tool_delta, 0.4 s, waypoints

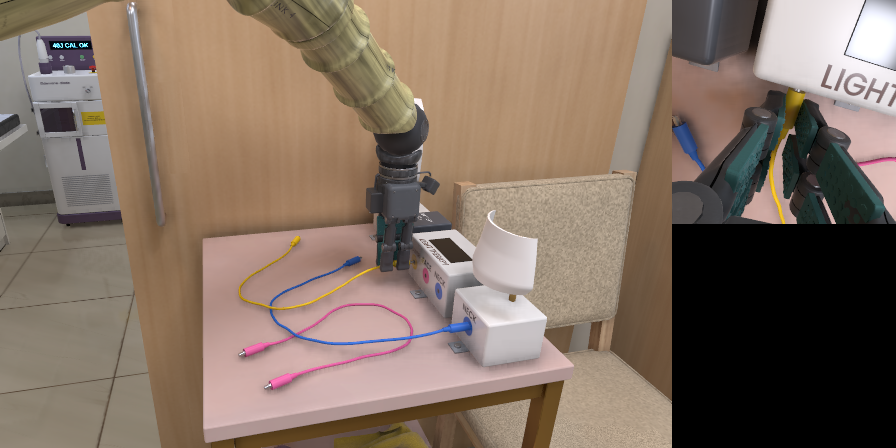R 102 405 800, 0 100 0, 23 0 -97, 11. Base. Camera 1253, 0 39 92, 100 -1 0

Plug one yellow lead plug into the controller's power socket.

R517500500500500500489 B500500500
